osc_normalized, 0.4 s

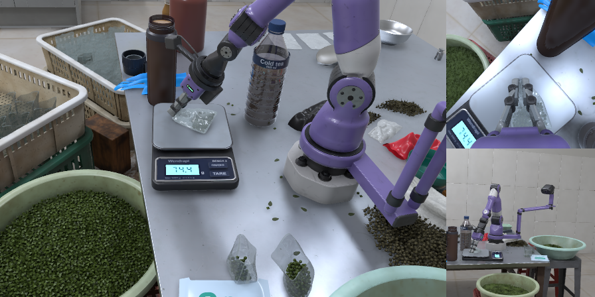R 257 -202 56, 37 -39 -84, -72 -69 0, 4. Camera 399 491 511, -28 -74 -62, -96 28 10

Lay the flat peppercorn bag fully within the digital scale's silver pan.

[0.000, 0.000, 0.000, 0.000, 0.000, 0.000, 0.45]
